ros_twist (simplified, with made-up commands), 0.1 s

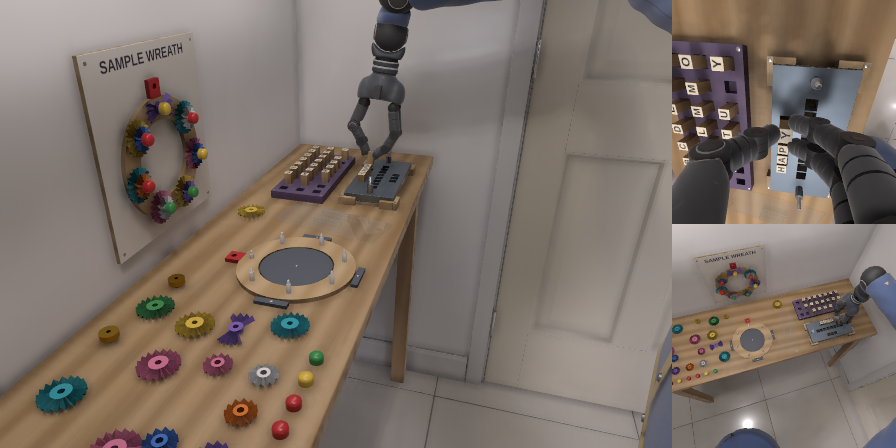R 832 -511 78, 6 15 -99, -95 -29 -10, 8, tips 0 -16 176, 15 14 178, -15 15 178. Base. Camera 218 540 478, 51 -74 -45, -83 -57 0

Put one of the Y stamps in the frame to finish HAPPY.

twist: {linear: {x: -0.003, y: -0.001, z: -0.016}, angular: {x: 0.01, y: 0.00, z: 0.09}}
gripper: {position: 0.000}
thumb: {thumb_x: 0.000, thumb_y: 0.000, thumb_z: 0.000}
index: {index_x: 0.000, index_y: 0.000, index_z: 0.000}
middle: {middle_x: 0.000, middle_y: 0.000, middle_z: 0.000}
cmd_vel: {linear: {x: 0.000, y: 0.000}, angular: {z: 0.00}}
